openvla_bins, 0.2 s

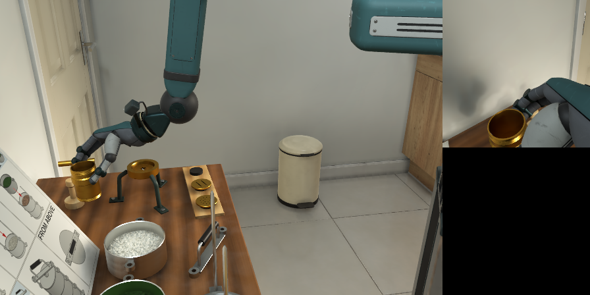R -275 51 869, -51 84 -19, -70 -28 65, 47, tips 15 15 124, 24 76 125, 6 77 125. Base. Camera 1371, -3 -91 -41

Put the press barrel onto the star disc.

153 98 144 129 139 133 87 128 128 128 128 128 128 128 128 128 128 128 128
